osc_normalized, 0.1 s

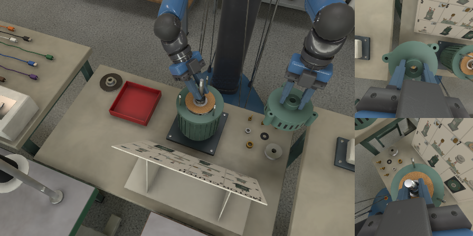R 447 -91 229, 37 52 -77, 81 -58 0, 22. L 485 162 312, 25 -6 -97, -22 -98 0, 39. Base. Camera 938 -45 914, -49 -13 -86, -20 98 -3

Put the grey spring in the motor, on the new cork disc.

[-0.001, 0.005, -0.021, 0.000, 0.000, 0.000, 0.99, 0.000, 0.000, 0.000, 0.000, 0.000, 0.000, 0.39, 0.000, 0.000, 0.000]
